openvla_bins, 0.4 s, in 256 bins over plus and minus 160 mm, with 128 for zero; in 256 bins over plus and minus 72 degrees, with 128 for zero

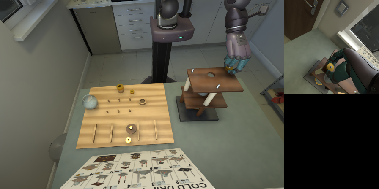R 365 -113 529, 5 57 82, 19 80 -57, 19, tips 14 29 124, 24 63 126, 6 64 125, -10 40 59, -21 41 54. Base. Camera 662, -5 -58 -82

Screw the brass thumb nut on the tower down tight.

129 128 129 132 169 184 13 128 128 128 128 128 128 128 128 128 128 129 127 128 129 126 128 128 128
